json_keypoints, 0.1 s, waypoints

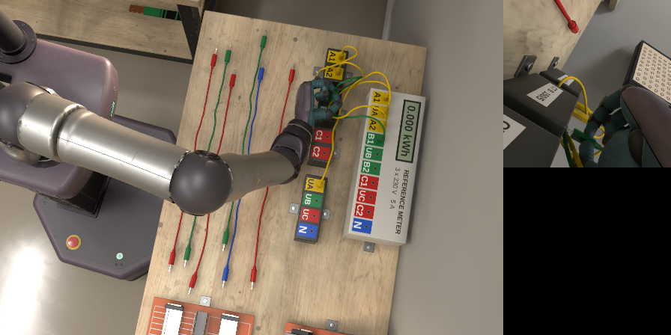R 582 301 95, 74 65 -20, -67 74 -7, 0, tips 18 37 106, 19 56 109, 7 45 62, -10 43 56, -22 42 51. Base. Camera 540 -175 1435, -7 19 -98, 96 28 -2
{"arm": {"points": [493.2, 224.0, 118.9, 588.2, 294.0, 95.3, 574.8, 308.9, 94.0], "thumb": [17.5, 37.0, 106.3], "index": [18.8, 56.1, 108.8], "middle": [6.7, 45.4, 62.5], "ring": [-10.1, 43.4, 55.7], "little": [-21.8, 41.7, 50.8]}, "base": [0.0, 0.0, 0.000]}

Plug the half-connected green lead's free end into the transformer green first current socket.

{"arm": {"points": [492.4, 224.8, 106.2, 588.1, 293.9, 82.4, 574.9, 308.9, 81.1], "thumb": [21.9, 63.2, 86.0], "index": [24.7, 29.0, 85.8], "middle": [6.7, 44.7, 63.2], "ring": [-10.4, 42.8, 55.9], "little": [-21.3, 41.6, 50.8]}, "base": [0.2, 0.0, 0.000]}
